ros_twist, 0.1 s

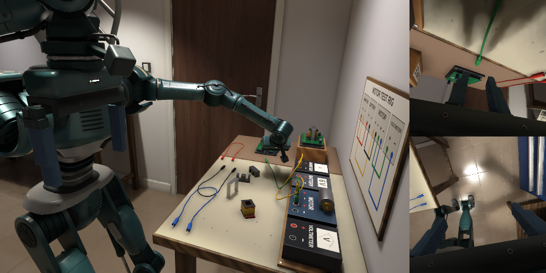R 374 -314 357, 0 0 -100, 0 -100 0, 110. L 540 525 70, -24 67 -70, -94 -33 1, 30. Base. Camera 639 -561 500, -34 88 -32, 93 36 1

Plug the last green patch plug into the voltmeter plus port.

right_twist: {linear: {x: 0.000, y: 0.000, z: 0.000}, angular: {x: 0.00, y: 0.00, z: 0.00}}
right_gripper: {position: 0.110}
left_twist: {linear: {x: -0.026, y: 0.079, z: -0.060}, angular: {x: 0.00, y: 0.00, z: 0.00}}
left_gripper: {position: 0.030}
cmd_vel: {linear: {x: 0.000, y: 0.000}, angular: {z: 0.00}}
